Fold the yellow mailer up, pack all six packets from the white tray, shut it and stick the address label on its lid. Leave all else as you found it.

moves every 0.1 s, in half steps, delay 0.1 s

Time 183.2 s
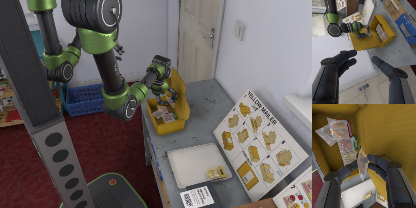C539 R512707515546588514583452527016t500483644i512515646m488516646e463644434 L445660558580542457471590533034t500526645i512475647m488475647e385645495

R497582508
R500574500
R499564498
R499546498
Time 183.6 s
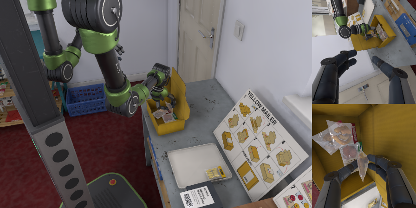C539 R511719516546588515583452527016t500483644i512515646m488516646e464643437 L445659557580542457471590533034t500526645i512475647m488475647e385645495

hold
hold
hold
R500500497
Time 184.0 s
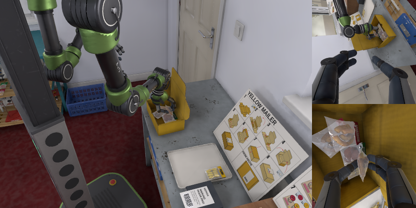C539 R511723517546588515583452527016t500483644i512515646m488516646e465643437 L445659557580542457471590533034t500526645i512475647m488475647e385645495

hold
Rt500506498i500499500m500498500
Rt500488502i500499500m500499500
Rt500483504i500499500m500499500
Rt500483503m500499499
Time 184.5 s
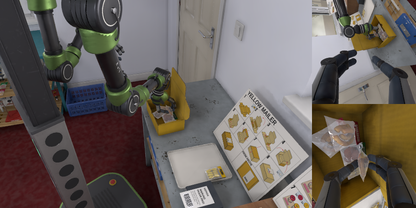C539 R512723516546588515583452527021t500478645i512516647m488516647e465643437 L445659557580542457471590533034t500526645i512475647m488475647e385645495

Rt500483502
Rt500483501
Rt500483500
Rt500487500
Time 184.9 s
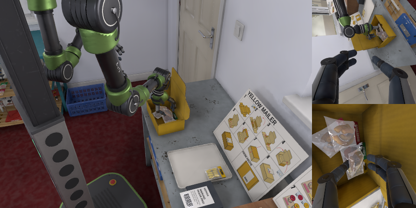C539 R512723516546588515583452527041t500457648i512515647m488516646e465643437 L445659557580542457471590533034t500526645i512475647m488475647e385645495

Rt500489500
Rt500492500
Rt500493500
Rt500493500
